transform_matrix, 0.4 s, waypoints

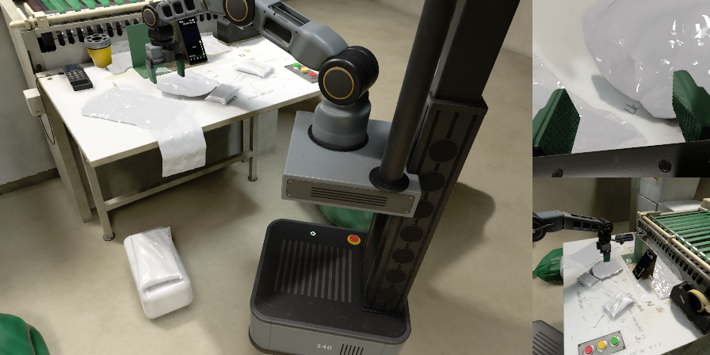R 617 -245 793, -5 5 -100, -71 -71 0, 86. Camera 118 931 1376, 10 -77 -62, -99 -17 4
matrix: 0.705 -0.708 -0.049 0.617 -0.706 -0.706 0.046 -0.245 -0.067 0.003 -0.998 0.793; gripper: 0.086

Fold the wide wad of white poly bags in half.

matrix: 0.477 -0.878 -0.045 0.610 -0.877 -0.479 0.038 -0.242 -0.055 0.021 -0.998 0.790; gripper: 0.078
